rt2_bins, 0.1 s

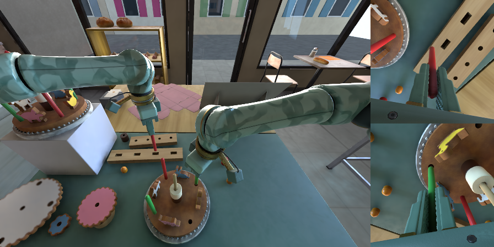R 387 -44 152, 10 11 -99, -74 68 0, 11. L 505 122 211, 0 0 -100, 90 43 0, 11. Base. Head 0 41. Camera 169 0 536, 75 0 -66, 0 -100 0

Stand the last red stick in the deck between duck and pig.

0 128 128 126 128 128 128 236 128 128 128 128 128 128 236 128 128 128 128 128
